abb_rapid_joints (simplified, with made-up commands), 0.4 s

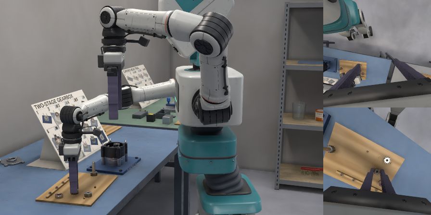R joints 82 -6 -88 58 -99 88 -121, 504 70 881, 0 0 -100, -8 100 0, 26. L joints -6 134 35 108 -40 95 -143, 336 285 1201, 0 0 -100, 0 100 0, 128. Torso joints 371. Base. Camera 235 1485 1450, -2 -98 -20, -100 2 0
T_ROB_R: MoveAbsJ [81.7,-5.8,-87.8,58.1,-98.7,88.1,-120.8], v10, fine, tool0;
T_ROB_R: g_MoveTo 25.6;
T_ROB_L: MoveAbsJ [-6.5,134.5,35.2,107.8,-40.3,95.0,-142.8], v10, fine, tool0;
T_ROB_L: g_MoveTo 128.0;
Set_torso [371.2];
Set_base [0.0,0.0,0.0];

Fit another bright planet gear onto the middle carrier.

T_ROB_R: MoveAbsJ [82.7,-5.6,-87.3,58.5,-98.1,89.1,-120.5], v10, fine, tool0;
T_ROB_R: g_MoveTo 0.0;
